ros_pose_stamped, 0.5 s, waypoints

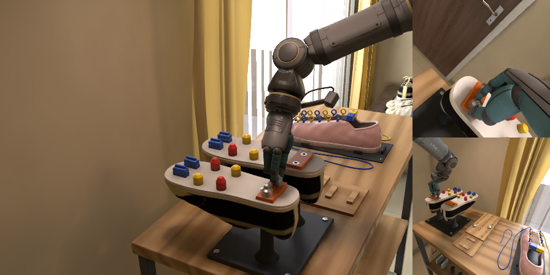R 479 185 179, 0 0 -100, -4 100 0, 6, tips 12 26 104, 14 53 105, 5 37 55. Base. Camera 169 876 612, 50 -76 -42, -85 -53 -6
pose: {position: {x: 0.4794, y: 0.1845, z: 0.1791}, orientation: {x: 0.020, y: -1.000, z: 0.001, w: 0.000}}
gripper: {position: 0.0056}
thumb: {thumb_x: 0.0123, thumb_y: 0.0264, thumb_z: 0.1039}
index: {index_x: 0.0138, index_y: 0.0525, index_z: 0.1049}
middle: {middle_x: 0.0053, middle_y: 0.0367, middle_z: 0.0546}
base: {forward: 0.0000, left: 0.0000, turn_left: 0.000}

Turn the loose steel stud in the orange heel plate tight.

pose: {position: {x: 0.4808, y: 0.1834, z: 0.1796}, orientation: {x: -0.312, y: -0.950, z: 0.002, w: 0.001}}
gripper: {position: 0.0000}
thumb: {thumb_x: 0.0191, thumb_y: 0.0652, thumb_z: 0.0804}
index: {index_x: 0.0211, index_y: 0.0149, index_z: 0.0802}
middle: {middle_x: 0.0053, middle_y: 0.0377, middle_z: 0.0523}
base: {forward: -0.0008, left: -0.0007, turn_left: 0.000}
